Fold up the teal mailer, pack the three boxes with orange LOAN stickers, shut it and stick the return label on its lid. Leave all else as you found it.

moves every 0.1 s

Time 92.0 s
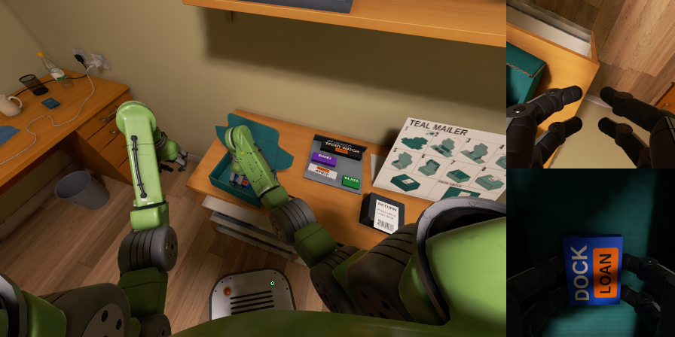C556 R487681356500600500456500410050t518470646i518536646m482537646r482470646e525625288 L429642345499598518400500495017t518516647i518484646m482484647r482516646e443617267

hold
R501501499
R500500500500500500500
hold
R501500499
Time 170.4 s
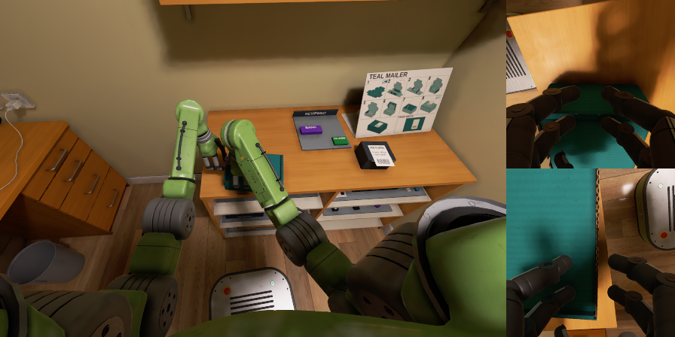C556 R490656341500600508495508400031t519476646i518524647m482524647r482477647e530622276 L464657359521598499506500600020t519518647i518482647m482475649r482519648e451613284

R527476500516500499500t500500501i500499500m500499500r500501500 L501469496498477503500m500506498r500499499
R533485502520499499500t500502500i500499500m500498500r500501500e522509469 L503479495498473504500m500508497e502491499
R535492504522499499500t500510497i500488496m500487496r500513496 L504486496497472504500e505492497
R535497505523500499500t500501500i500501501m500501501r500499501e513512481 L504490497497472503500e505488496
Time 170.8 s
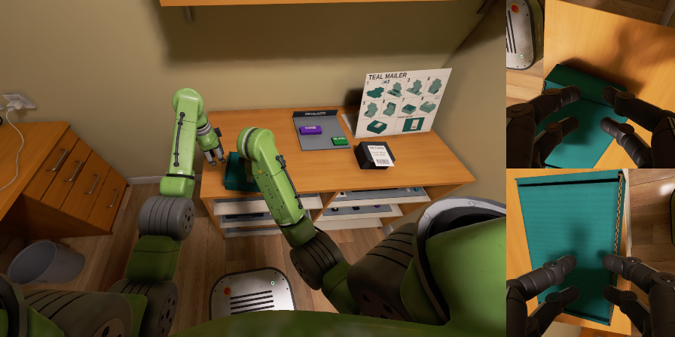C556 R503649344500593536496536407021t519481646i518518645m482518646r482482646e539627264 L465647359516599503469502595020t519518646i518482647m482481647r482519647e452608284

R536499505524500498500t500502500i500497500m500497500r500503500 L504492498497472503500
R536500504526499498500t500497502i500505502m500506502r500494502 L504492498497472503500
R535500503525499498500t500499501i500502501r500497501 L505492497498471504500
R536499504524500499500 L505493496498471504500
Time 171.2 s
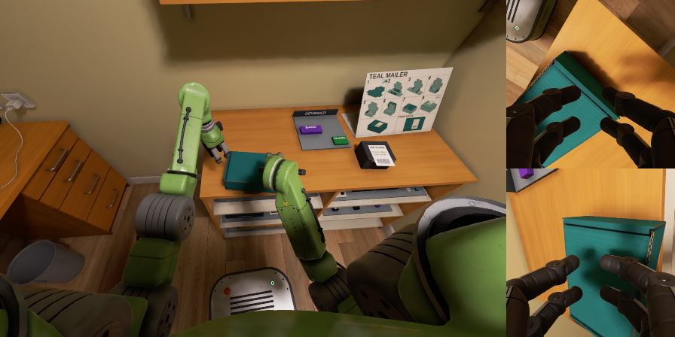C556 R517648347502578563497563422019t519482646i518517646m482517646r482483646e550637245 L466643358510599504436504577020t519518646i518482647m482482647r482519647e454602282

R536499505524500499500m500501501 L505494497497472503500
R535500505525499498500 L504493498497472503500
R534500506525499498500 L504493498498472503500
R535500506525499498500i500501500 L505493497498472503500
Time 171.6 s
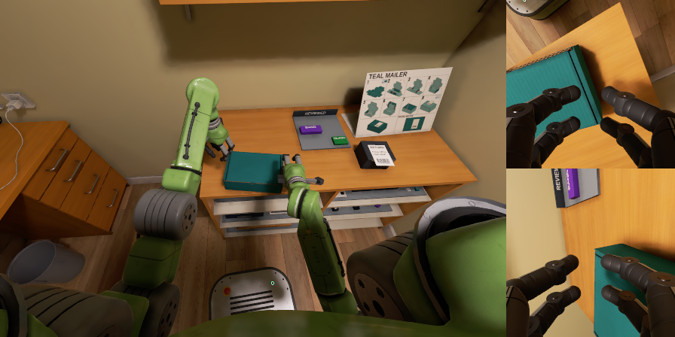C556 R534647351501547588499588453021t519481647i518518646m482519647r482481647e555640225 L468640358503600503407501538020t519518646i518482647m482482647r482519647e456597282

R531500504522500499500e494499478 L504494497498475503500e505495504
R518500502513500499500e492500484 L502496498499486502500e502500504
R506500500505500499500e496501495
hold
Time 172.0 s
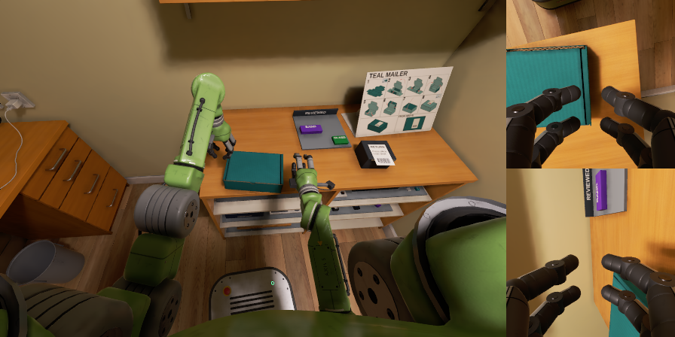C556 R543645353501528596499596472022t519481647i518519646m482519647r482481647e552639216 L469638357499600501401499515020t519518646i518482647m482482647r482519647e458595283

hold
hold
hold
R499500498 L499499498
R499499498
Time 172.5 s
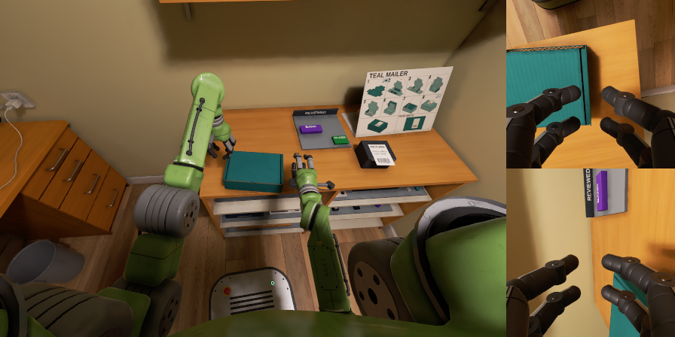C556 R543645352502528596500596472022t519481647i518519646m482519647r482481647e552639216 L469638357499600501401499515020t519518646i518482647m482482647r482519647e458595283

hold
hold
hold
B500497499
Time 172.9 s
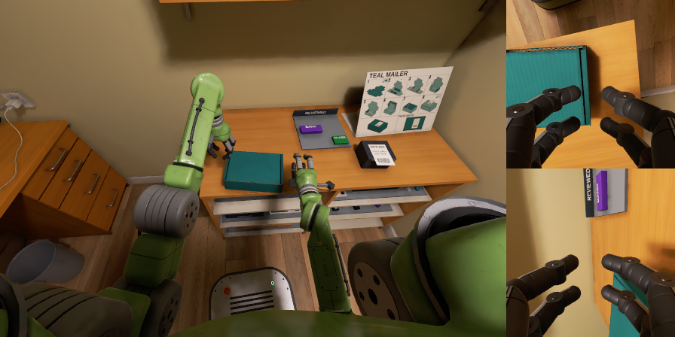C556 R543645352502528596500596472022t519481647i518519646m482519647r482481647e552639216 L469638357499600501401499515020t519518646i518482647m482482647r482519647e458595282

B500489495
L501499499 B499478491
B499467486
R506501499 B499458482
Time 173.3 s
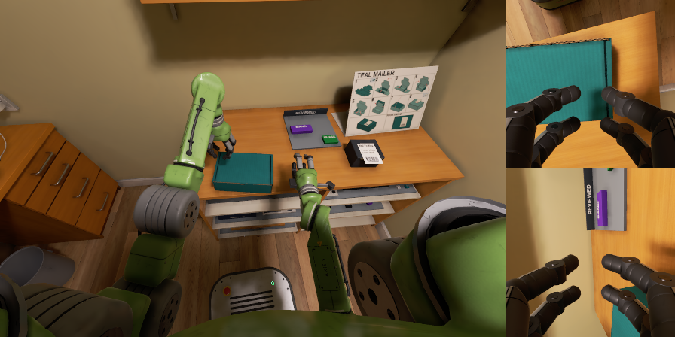C556 R544645352502528596500596472022t519481647i518519646m482519647r482481647e551639216 L470638357500600501401500515020t519518646i518482647m482482647r482519647e457595282

B498450479
B498445477
B498442476
B498441475
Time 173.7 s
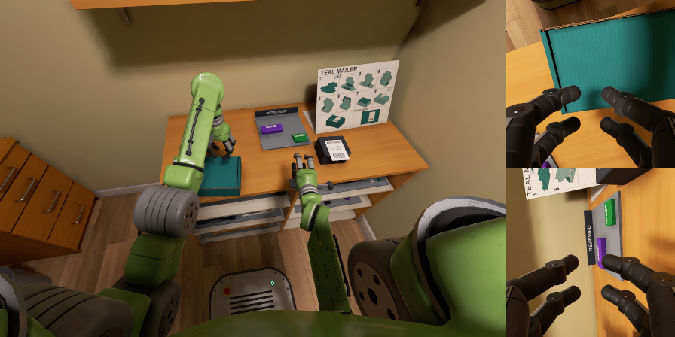C556 R543645352502528596500596472022t519481647i518519646m482519647r482481647e552638216 L469638357499600501401499515020t519518646i518482647m482482647r482519647e458595282

B497442475
B498446476
B498450479
L498499498500500499500 B499457482
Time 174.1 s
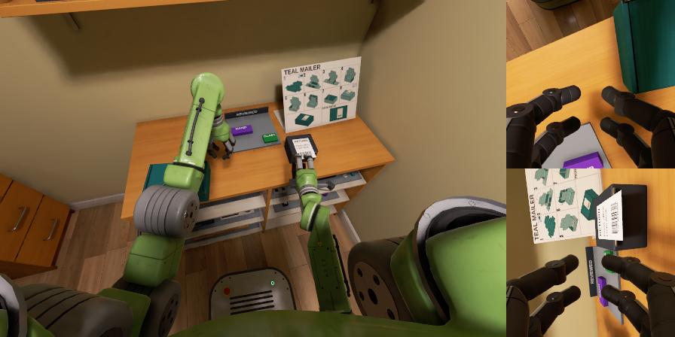C556 R542645352502528596499596472022t519481647i518519646m482519647r482481647e551638216 L469638357499600501401499515020t519518646i518482647m482482647r482519647e457595282

B499466485
B499476489
B499487494
hold
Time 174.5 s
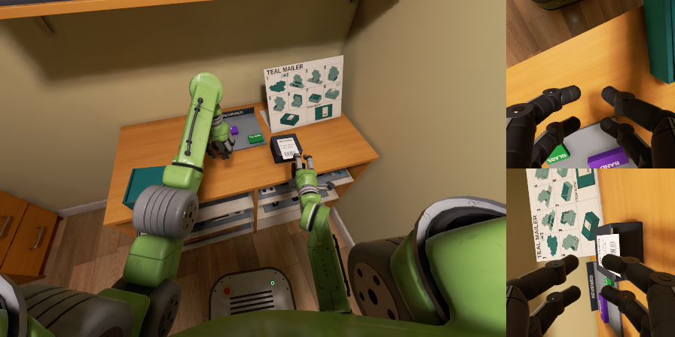C556 R542645352502528596499596472022t519481647i518519646m482519647r482481647e550638216 L468637356499600501401499515020t519518646i518482647m482482647r482519647e455595282

hold
L498500499
hold
hold
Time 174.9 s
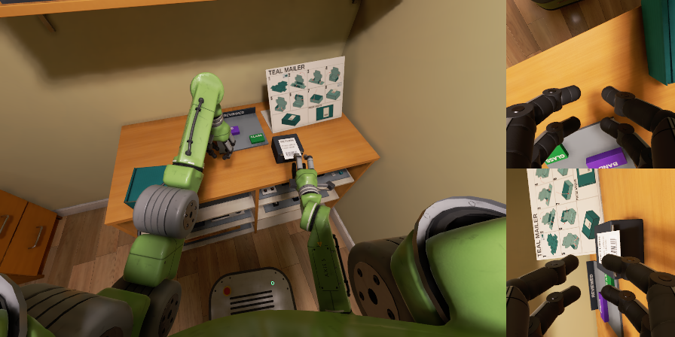C556 R543645352502528596500596472022t519481647i518519646m482519647r482481647e552638216 L470638357500600501401500515020t519518646i518482647m482482647r482519647e458595282

hold
hold
hold
hold
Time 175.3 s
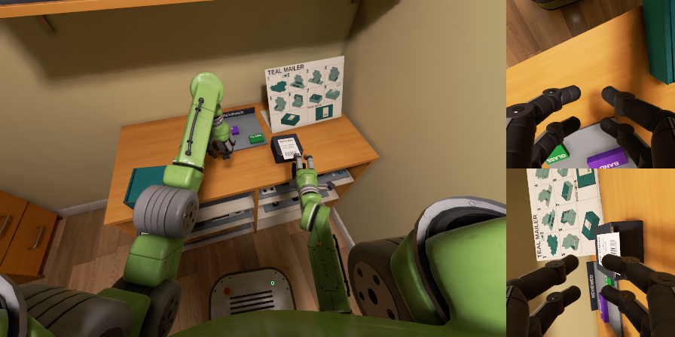C556 R543645352502528596500596472022t519481647i518519646m482519647r482481647e552638216 L469638357500600501401500515020t519518646i518482647m482482647r482519647e457595282

R500514506503500500500
R501529513507499500500
R501535515508499500500
R500533515508499500500
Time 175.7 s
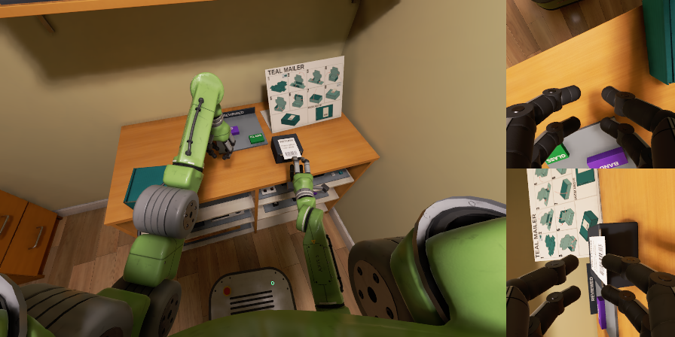C556 R543657358501519598500598481022t519481647i518519646m482519647r482481647e551642219 L469638357500600501401500515020t519518646i518482647m482482647r482519647e457595282

R499526518507499500500
R498519520506499500500
R496510521504500500500
R495504520502500500500
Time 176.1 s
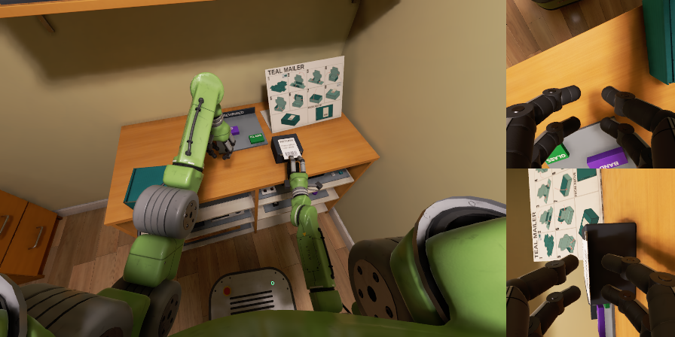C556 R542664367500511599500599489022t519481647i518519646m482519647r482481647e549647227 L469638357500600501401500515020t519518646i518482647m482482647r482519647e458595282

R496500517
R497499513
R497499507
hold
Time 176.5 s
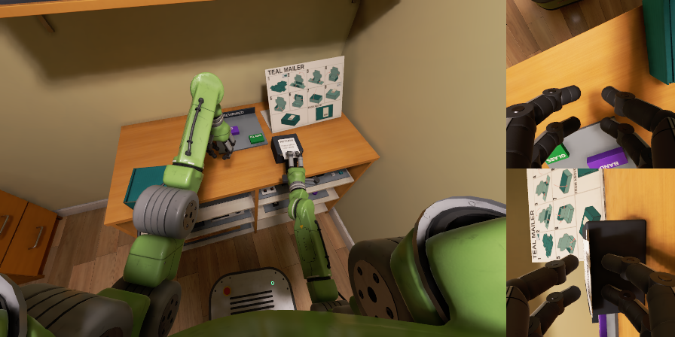C556 R541664372500511599500599489022t519481647i518519646m482519647r482481647e549649233 L469638356500600501401500515020t519518646i518482647m482482647r482519647e458595282

hold
R500499499
hold
hold
Rt500503500i500498500m500497500r500503500
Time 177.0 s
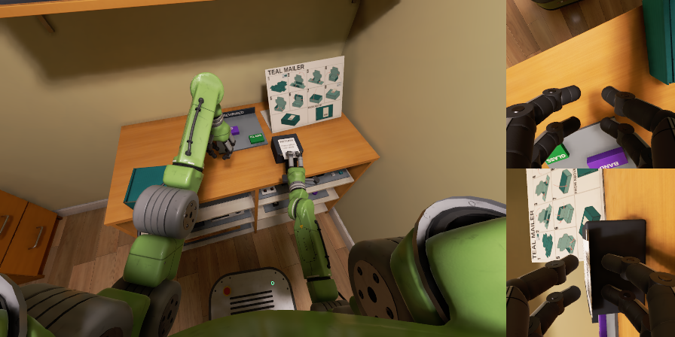C556 R541664372500511599500599489022t519481647i518519646m482519647r482481647e549649233 L469638356500600501401500515020t519518646i518482647m482482647r482519647e458595282

Rt500505500i500496500m500494500r500505500
Rt500505500i500496500r500505500
Rt500505500i500496500m500494500r500505500
Rt500505500i500496500m500494500r500505500
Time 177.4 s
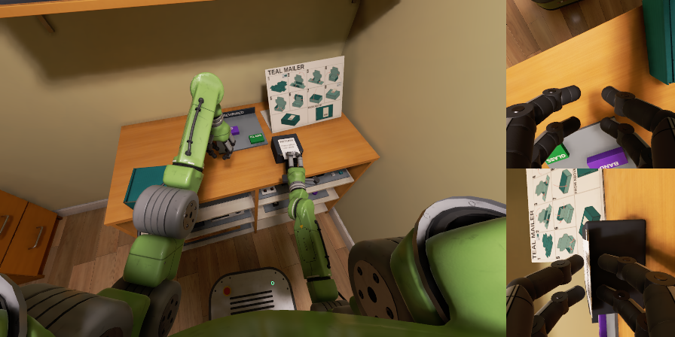C556 R541664372500511599500599489012t519487647i518515646m482513647r482486647e549649233 L469638356500600501401500515020t519518646i518482647m482482647r482519647e457595282

Rt500505500i500496500m500494500r500505500
Rt500505500i500496500m500494500r500505500
Rt500505500i500495500m500494500r500505500
Rt500503500i500495500r500505500
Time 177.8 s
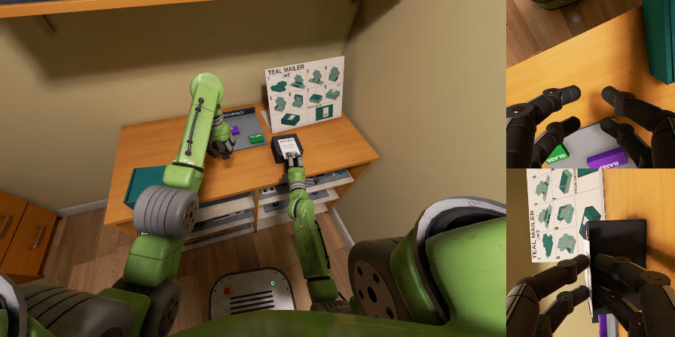C556 R541664372500511599500599489003t519492647i518511646m482507647r482491647e549649233 L469638356500600501401500515020t519518646i518482647m482482647r482519647e458595282

Rt500499500r500502500
Ri500495500m500498499r500500499
Rt500504499i500498499m500495498r500505498
Rt500508497i500494497m500490495r500510496
